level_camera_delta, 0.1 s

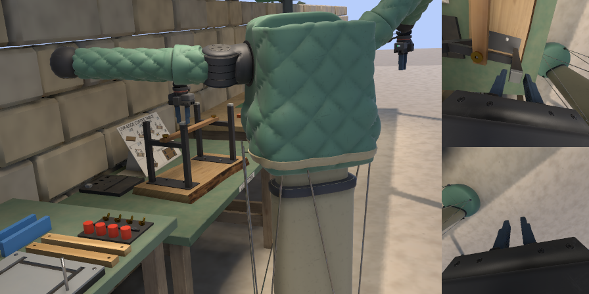R 865 269 2208, 0 100 0, 68 0 73, 22. L -191 415 1949, 0 100 0, 87 0 -49, 36. Base. Camera 1491, -2 27 96, 100 6 0

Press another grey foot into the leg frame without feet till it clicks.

R500500500 L500499500 B500500500
